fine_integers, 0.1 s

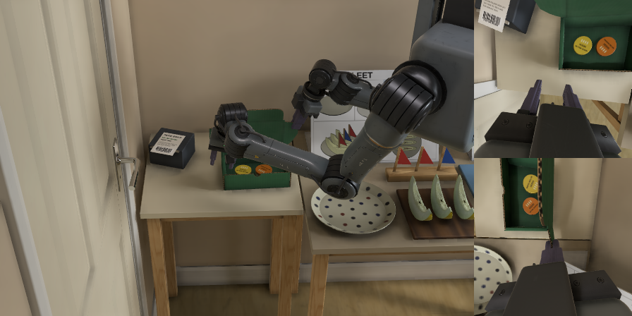R 491 -72 160, 35 7 -94, 77 -58 24, 2. L 571 201 142, 30 -15 -94, -83 -53 -18, 45. Base. Camera -411 1426 1289, 49 -65 -59, -80 -60 0
49121,-7183,15975,26611,13801,5257,192,57079,20125,14171,-26730,15184,-5317,4468,0,0,0

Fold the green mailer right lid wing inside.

49065,-7264,15935,26565,13757,5127,710,57110,20121,14212,-26744,15157,-5306,4468,-2,-6,-2
